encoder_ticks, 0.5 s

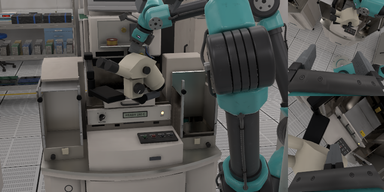R joints -32 24 91 -38 53 24, 649 -58 1245, 49 3 -87, 36 -92 17, 0. L joints -53 -20 105 -33 71 -156, 332 206 1457, 64 -27 -71, -42 -90 -4, 94. Camera -354 1081 1557, 61 -73 -32, -77 -64 0
1680,2324,3088,1614,2650,2320,0,1443,1817,3247,1677,2854,273,94

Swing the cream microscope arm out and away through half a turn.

1580,2371,3072,1606,2659,2628,0,1443,1817,3247,1677,2854,274,94
